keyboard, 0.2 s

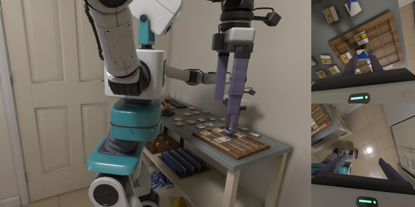R 178 114 475, 0 100 0, -9 0 -100, 128. L 402 374 948, -1 100 0, 25 0 -97, 44. Base. Camera 433, 1 26 97, 100 -4 0

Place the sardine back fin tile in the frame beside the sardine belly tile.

L> d12 f6 s9 q11 x6
